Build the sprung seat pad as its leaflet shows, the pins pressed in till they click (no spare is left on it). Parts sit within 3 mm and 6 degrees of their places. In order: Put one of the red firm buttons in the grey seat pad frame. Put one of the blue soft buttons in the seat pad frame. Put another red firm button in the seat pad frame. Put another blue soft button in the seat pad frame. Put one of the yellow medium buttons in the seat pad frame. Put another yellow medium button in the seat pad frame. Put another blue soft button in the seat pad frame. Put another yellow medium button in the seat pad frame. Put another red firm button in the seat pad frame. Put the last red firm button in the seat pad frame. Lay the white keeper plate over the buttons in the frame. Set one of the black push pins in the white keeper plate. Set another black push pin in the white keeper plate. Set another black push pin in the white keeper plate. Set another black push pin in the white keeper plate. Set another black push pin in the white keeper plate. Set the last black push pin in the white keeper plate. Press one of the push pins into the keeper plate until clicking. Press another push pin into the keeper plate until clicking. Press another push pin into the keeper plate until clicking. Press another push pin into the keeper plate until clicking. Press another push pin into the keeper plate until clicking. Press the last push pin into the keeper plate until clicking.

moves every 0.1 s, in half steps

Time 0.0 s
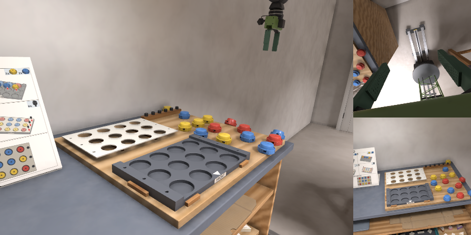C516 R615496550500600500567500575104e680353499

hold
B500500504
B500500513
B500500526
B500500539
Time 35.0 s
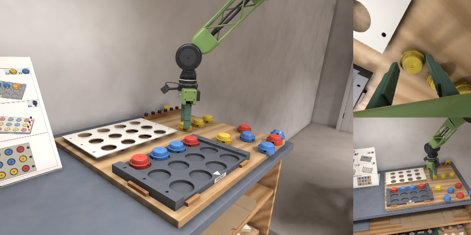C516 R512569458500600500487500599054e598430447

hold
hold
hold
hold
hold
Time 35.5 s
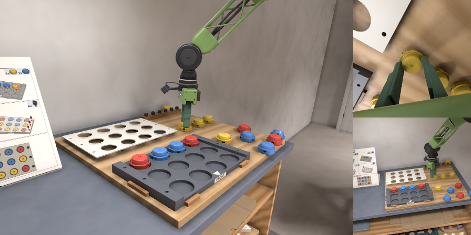C516 R512569458500600500487500599036e598430447

R500498500
R500484500
R498466496
R496448482
R491440460
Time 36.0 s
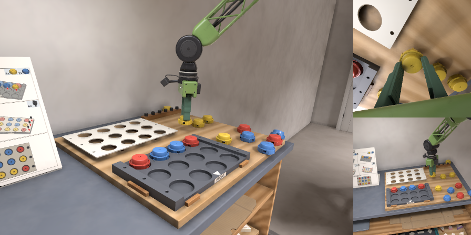C516 R511561455500600500487500599036e600426446

R486456431
R482482410
R480500401
R482500400
R482498400
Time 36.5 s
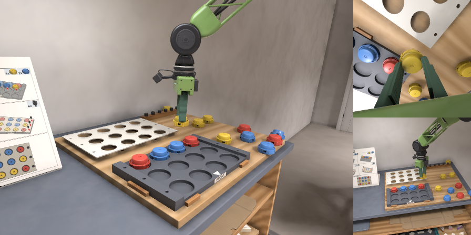C516 R506557430500600500487500599036e599424430

R481500398
R480502401
R480502401
R479500399
R481500398
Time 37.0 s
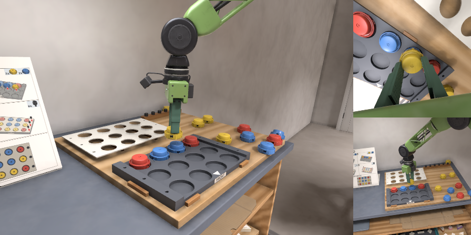C516 R501557403500600500487500599036e597430413

R480500401
R480500401
R480500401
R482508404
R484526419
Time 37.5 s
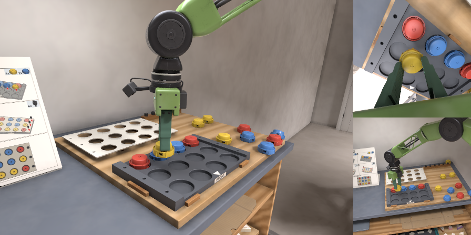C516 R495558376500600500487500599036e596440396

R488540439
R492542466
R499534489
R500526500
R500522500
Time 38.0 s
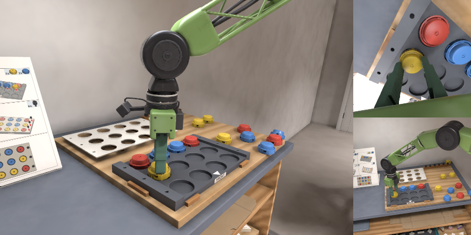C516 R494567370500600500487500599036e594450391

R500514500
hold
hold
hold
R500500500
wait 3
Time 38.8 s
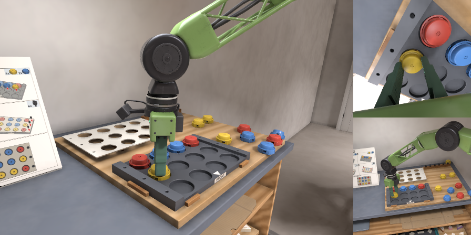C516 R494568370500600500487500599036e594451391

R500500500500500500512
hold
hold
hold
hold
R500488500
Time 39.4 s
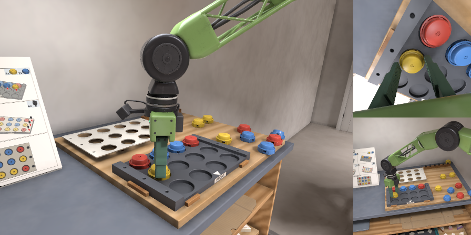C516 R494568370500600500487500599048e594451391

R501474502500500500506
R509460527
R519458557
R527468582
R533486593
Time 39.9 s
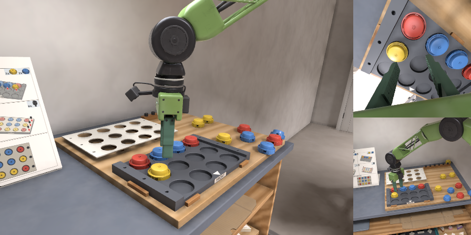C516 R498559381499600500487500599054e597438398

R536498596
R535498599
R535498597
R535500597
R535500599
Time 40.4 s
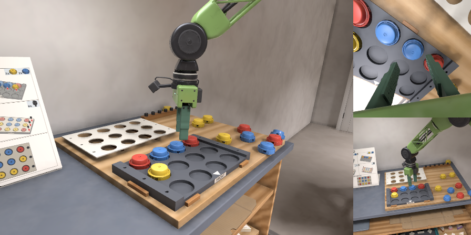C516 R508559407499600500487500599054e599425414

R535500599
R535500597
R535498597
R535500597
R535502597
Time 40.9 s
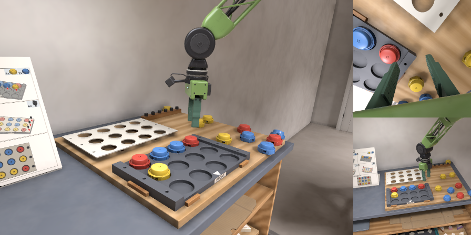C516 R517559434500600500487500599054e602418431

R535500597
R535498599
R535500599
R535500597
R535500597
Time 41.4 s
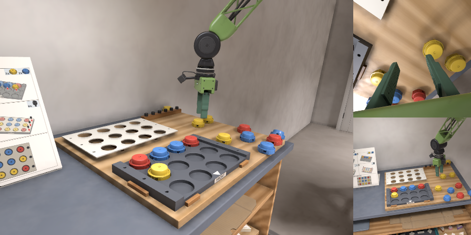C516 R527559461500600500487500599054e606413449

R535500597
R534504595
R532512591
R524522566
R512528534
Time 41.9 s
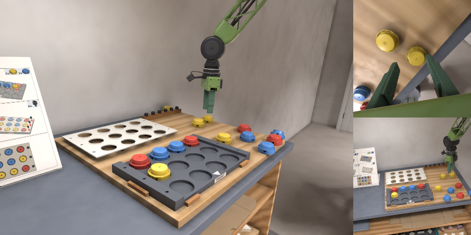C516 R536562485500600499487500599054e610412465

R504520509
R502508504
hold
hold
hold
hold
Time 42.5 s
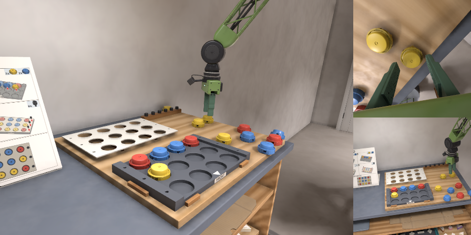C516 R536565486500600500487500599054e609414467

R499510498
R500520496
R501524497
R500520500
R500512500
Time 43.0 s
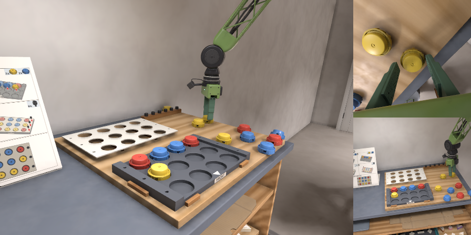C516 R536569486500600500487500599054e608417467

hold
hold
R500500500500500500473
hold
hold
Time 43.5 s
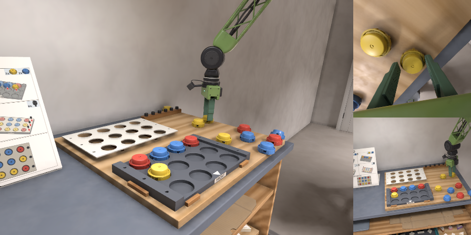C516 R536570486500600500487500599046e608417467

hold
hold
hold
R500496500
R500482500
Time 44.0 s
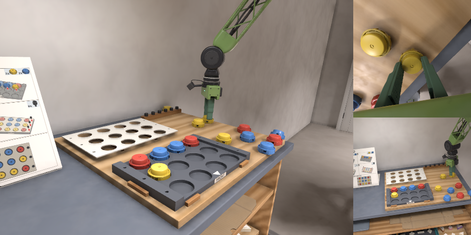C516 R536569486500600500487500599036e608417467

R500466496
R498448479
R495442458
R490458431
R489484410
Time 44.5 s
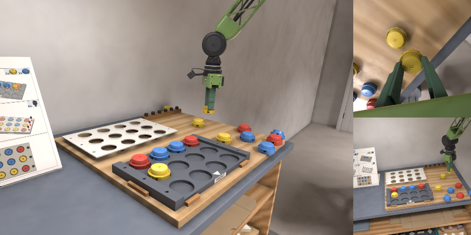C516 R535557477500600500487500599036e611408460

R487498397
R489498396
R490498398
R488500399
R487500397
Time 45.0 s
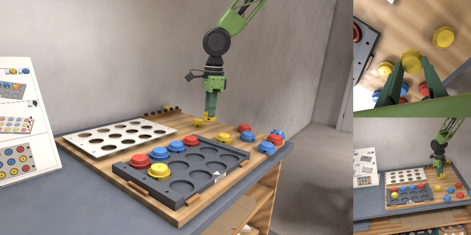C516 R532557449500600500487500599036e608407441

R487500397
R490502398
R490500398
R487500397
R487506402
